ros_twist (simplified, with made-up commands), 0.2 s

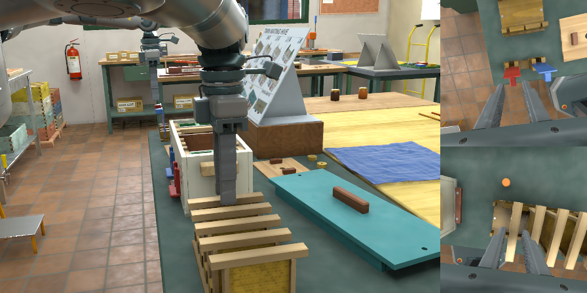R 472 -340 123, 0 0 -100, -16 -99 0, 32. L 537 532 144, 0 0 -100, -16 -99 0, 36. Base. Camera 253 -933 393, 32 90 -29, 94 -35 -3

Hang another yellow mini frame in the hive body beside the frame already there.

right_twist: {linear: {x: 0.001, y: 0.001, z: -0.018}, angular: {x: 0.00, y: 0.00, z: 0.00}}
right_gripper: {position: 0.032}
left_twist: {linear: {x: 0.000, y: 0.000, z: 0.000}, angular: {x: 0.00, y: 0.00, z: 0.00}}
left_gripper: {position: 0.036}
cmd_vel: {linear: {x: 0.000, y: 0.000}, angular: {z: 0.00}}
